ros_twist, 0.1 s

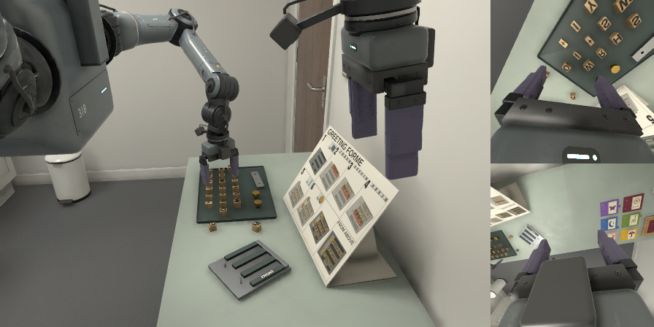R 512 -358 533, 15 -1 -99, -1 -100 1, 94. L 316 317 134, 0 0 -100, 86 51 0, 94. Base. Camera 348 -714 697, 4 89 -45, 100 -6 -2

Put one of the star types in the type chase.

right_twist: {linear: {x: 0.000, y: 0.000, z: 0.000}, angular: {x: 0.00, y: 0.00, z: 0.00}}
right_gripper: {position: 0.094}
left_twist: {linear: {x: -0.092, y: 0.032, z: -0.158}, angular: {x: 0.00, y: 0.00, z: -1.17}}
left_gripper: {position: 0.054}
cmd_vel: {linear: {x: 0.000, y: 0.000}, angular: {z: 0.00}}
